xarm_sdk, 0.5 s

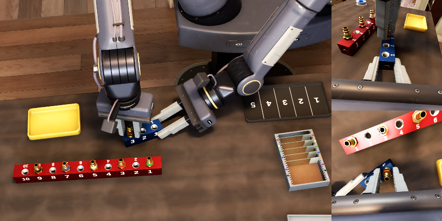R 455 -373 50, 0 0 -100, -27 -96 0, 25. L 431 -305 19, 24 -88 -41, -96 -26 0, 30. Camera 1127 -317 1074, -57 2 -82, 9 100 -3
right.set_servo_cartesian([454.6, -372.8, 50.0, -179.9, 0.1, -15.9])
right.set_gripper_position(192)
left.set_servo_cartesian([431.0, -304.5, 18.7, -180.0, -65.7, -74.7])
left.set_gripper_position(230)

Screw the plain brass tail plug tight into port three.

right.set_servo_cartesian([455.0, -373.0, 50.3, -179.7, 0.1, 49.8])
left.set_servo_cartesian([431.0, -304.7, 18.8, -180.0, -65.8, -74.7])
left.set_gripper_position(2)
